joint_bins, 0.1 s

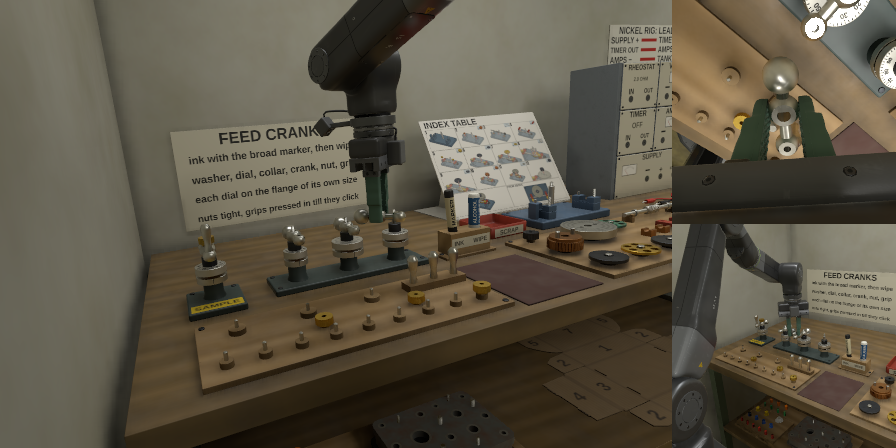R joints -20 43 69 0 68 -27, 620 131 989, -1 0 -100, 73 -68 0, 23. Torso joints 466. Camera 19 415 1129, 92 -32 -22, -35 -93 -8

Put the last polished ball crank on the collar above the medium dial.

131 130 123 127 130 140 39 128
